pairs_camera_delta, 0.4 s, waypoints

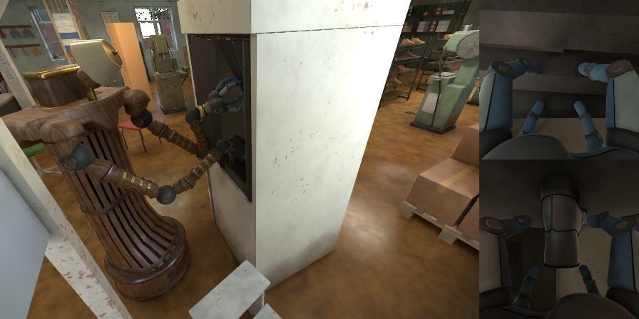R 34 -82 1475, 45 -2 89, -48 -85 22, 146, tips 0 -82 179, 82 0 179, 0 83 179, -83 0 179. L 5 -358 1093, 87 -50 -2, 49 86 -17, 110, tips 0 64 179, 65 0 179, 0 -65 179, -65 0 179. Camera 1679, -4 -85 -53

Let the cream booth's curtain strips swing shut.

R: position x=+8 y=-9 z=-38 rotation rx=-7.0 ry=+0.1 rz=+5.2 grip=-1 thumb thumb_x=+0 thumb_y=+0 thumb_z=+0 index index_x=+0 index_y=+0 index_z=+0 middle middle_x=+0 middle_y=+0 middle_z=+0 ring ring_x=+0 ring_y=+0 ring_z=+0 | L: position x=+1 y=+0 z=+0 rotation rx=-0.1 ry=-0.1 rz=+0.1 grip=+1 thumb thumb_x=+0 thumb_y=+0 thumb_z=+0 index index_x=-2 index_y=+0 index_z=+0 middle middle_x=+0 middle_y=-1 middle_z=+0 ring ring_x=+0 ring_y=+0 ring_z=+0
